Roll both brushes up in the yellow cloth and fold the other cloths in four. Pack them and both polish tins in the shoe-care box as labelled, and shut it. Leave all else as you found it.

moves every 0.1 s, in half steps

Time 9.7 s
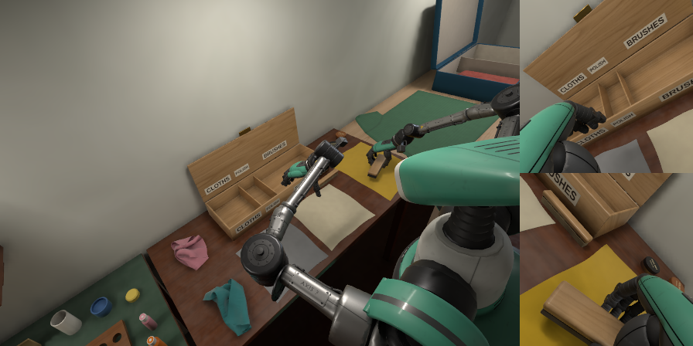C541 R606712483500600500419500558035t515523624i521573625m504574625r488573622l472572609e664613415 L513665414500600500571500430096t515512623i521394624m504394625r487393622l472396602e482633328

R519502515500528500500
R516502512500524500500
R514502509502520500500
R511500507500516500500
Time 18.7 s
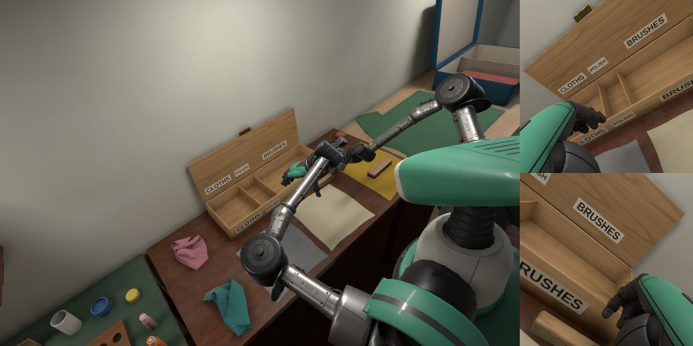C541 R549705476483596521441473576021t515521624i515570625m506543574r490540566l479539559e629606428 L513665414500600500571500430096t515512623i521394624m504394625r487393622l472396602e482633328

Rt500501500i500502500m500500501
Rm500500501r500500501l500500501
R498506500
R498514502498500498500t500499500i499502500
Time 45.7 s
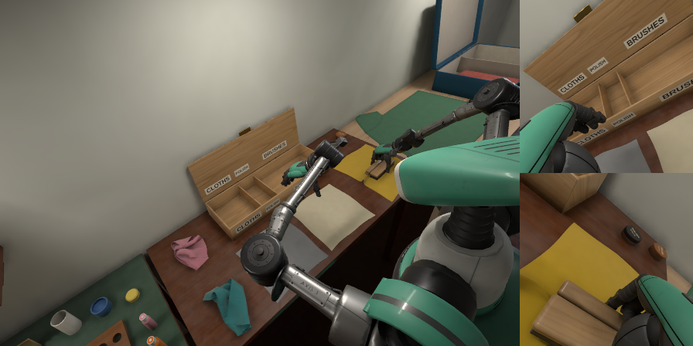C541 R611720488500600500438500579046t516504626i516584629m506545562r490543556l478542551e654610421 L513665414500600500571500430096t515512623i521394624m504394625r487393622l472396602e482633328

hold
hold
Ri500503499
hold
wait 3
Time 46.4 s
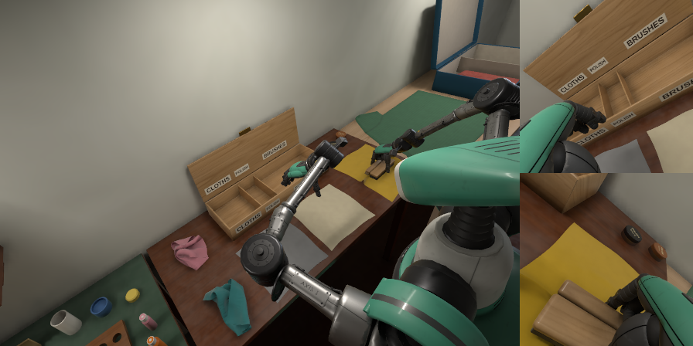C541 R611720488500600500438500579047t515503627i516584629m506545562r490543556l478542551e654610421 L513665414500600500571500430096t515512623i521394624m504394625r487393622l472396602e482633328

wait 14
Rt501503500
hold
hold
Rt500501500i499502499
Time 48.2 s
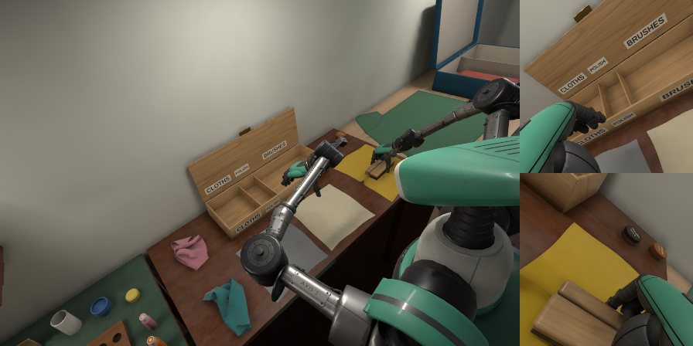C541 R611720488500600500438500579045t516504627i516584629m506545562r490543556l478542551e654610421 L513665414500600500571500430096t515512623i521394624m504394625r487393622l472396602e482633328

hold
hold
Rt500502500i500503499
hold
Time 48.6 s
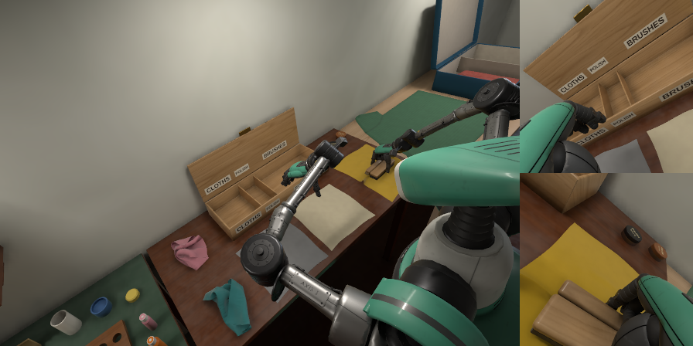C541 R611720488500600500438500579046t516504626i515584629m506545562r490543556l478542551e654610421 L513665414500600500571500430096t515512623i521394624m504394625r487393622l472396602e482633328

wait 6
Rt499502500
hold
hold
Rt500502501
hold
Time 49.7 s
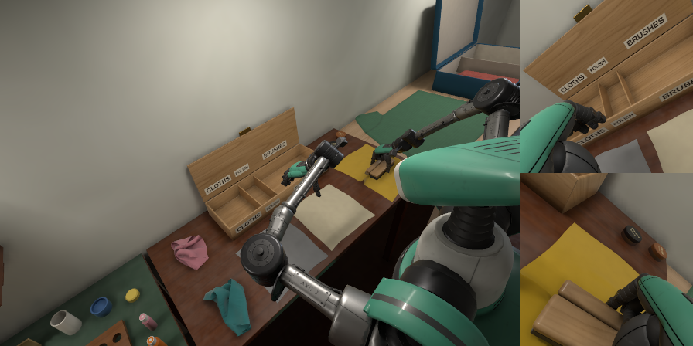C541 R611720488500600500438500579046t515504626i515584629m506545562r490543556l478542551e654610421 L513665414500600500571500430096t515512623i521394624m504394625r487393622l472396602e482633328

hold
hold
Rt500499500i500507499
Rt500502500i500504499
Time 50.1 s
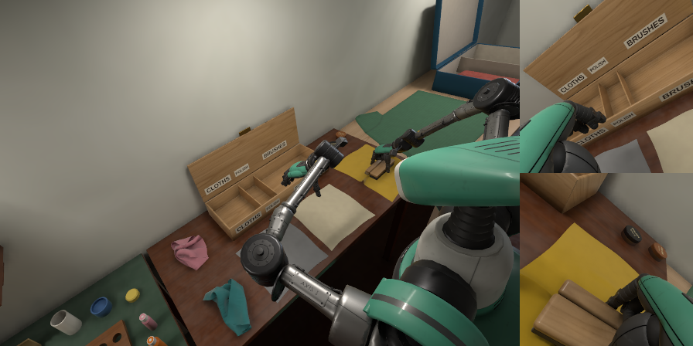C541 R611720488500600500438500579048t515502627i515586628m506545562r490543556l478542551e654610421 L513665414500600500571500430096t515512623i521394624m504394625r487393622l472396602e482633328

Ri500502499
Rt500499500i500503499m500500501
Rt500499500i500503499r500500501l500500501
Rt500501500i500503499
Rt500504500i500502499
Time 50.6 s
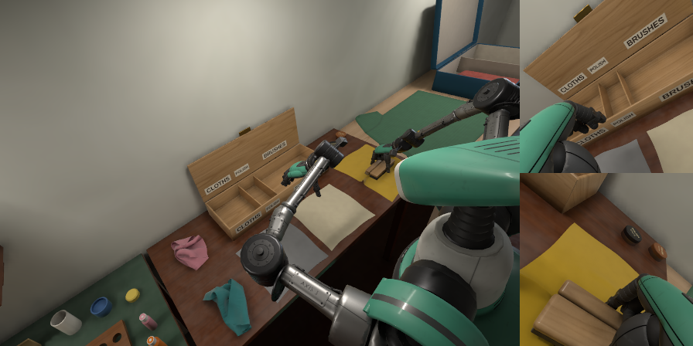C541 R611720488500600500438500579048t515502627i515585628m506545563r490543557l478542551e654610421 L513665414500600500571500430096t515512623i521394624m504394625r487393622l472396602e482633328

Rr500500499l501500500
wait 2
Rl500500499
Rm500500499
hold
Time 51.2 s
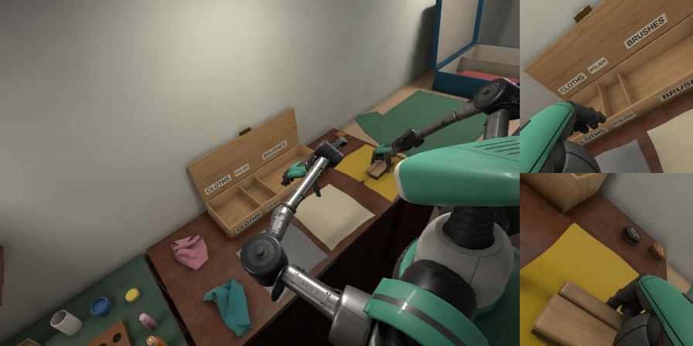C541 R611720488500600500438500579045t515504626i515584629m506545563r490543556l478542551e654610421 L513665414500600500571500430096t515512623i521394624m504394625r487393622l472396602e482633328

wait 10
Rt501502500
hold
hold
hold
Rt500501501
hold
hold
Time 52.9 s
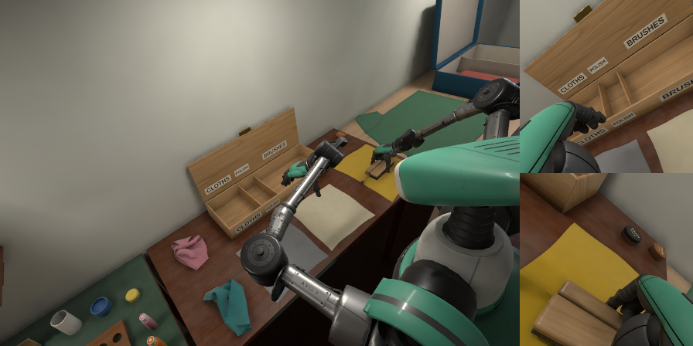C541 R611720488500600500438500579046t515503627i515584629m506545562r490543556l478542551e654610421 L513665414500600500571500430096t515512623i521394624m504394625r487393622l472396602e482633328

Rt501503500
Ri500503499
hold
Rt500502500i500502499
